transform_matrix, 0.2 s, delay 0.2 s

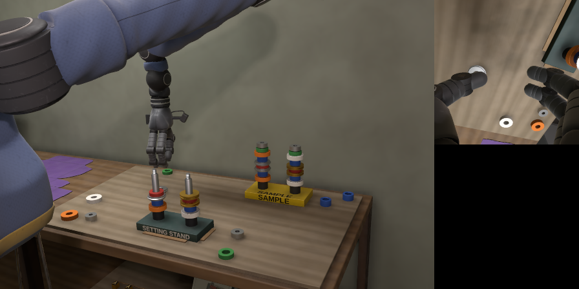R 712 -115 152, -4 -1 -100, -98 -20 4, 58, tips 0 -41 166, 15 40 167, -15 40 167. Base. Camera -484 -818 612, 88 38 -29, 38 -92 -5
matrix: 0.198 -0.979 -0.038 0.712 -0.980 -0.198 -0.007 -0.115 -0.001 0.039 -0.999 0.152; gripper: 0.058; thumb: 0.000 -0.041 0.166; index: 0.015 0.040 0.167; middle: -0.015 0.040 0.167
base: 0.000 0.000 0.000

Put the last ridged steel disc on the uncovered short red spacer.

matrix: 0.198 -0.980 -0.026 0.769 -0.980 -0.198 -0.002 -0.059 -0.003 0.026 -1.000 0.092
